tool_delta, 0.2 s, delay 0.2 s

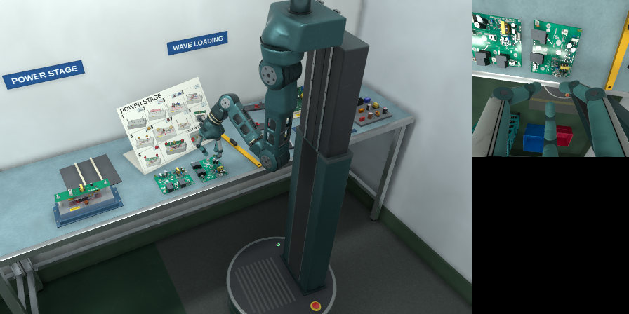R -100 1013 1298, 0 100 0, 99 0 11, 35, tips 0 -26 152, 22 13 153, -23 13 153. Base. Camera 1145, 0 62 78, 100 1 0

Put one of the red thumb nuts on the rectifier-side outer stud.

R500500500500500500501t500499499i499500500m500500500 B379499515
